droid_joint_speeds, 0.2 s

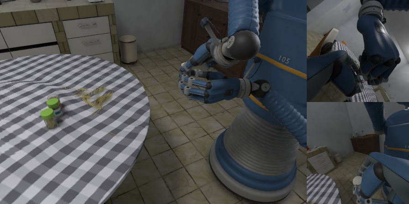R joints 125 -15 42 72 132 113 39, 612 -114 240, 36 -60 -71, -86 -52 1, 21, tips 27 44 197, 27 111 200, 11 72 101, -19 69 90. L joints 17 17 131 126 -25 46 -47, 608 -112 188, 43 -90 0, -90 -43 0, 37, tips 26 -44 197, 37 -107 200, 8 -107 200, -22 -102 194. Torso joints 136. Camera 1079 508 625, -35 -71 -61, -90 44 0

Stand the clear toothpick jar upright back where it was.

[0.00, 0.00, 0.00, 0.00, 0.00, 0.00, 0.00, 0.96, 0.000, 0.000, 0.000, 0.000, 0.000, 0.000, 0.000, 0.000, 0.000, 0.000, 0.000, 0.000, 0.00, 0.00, 0.00, 0.00, 0.00, 0.00, 0.00, 0.74, -0.005, 0.045, 0.005, 0.001, -0.038, 0.006, -0.001, -0.028, 0.007, 0.000, -0.010, 0.000, 0.000]
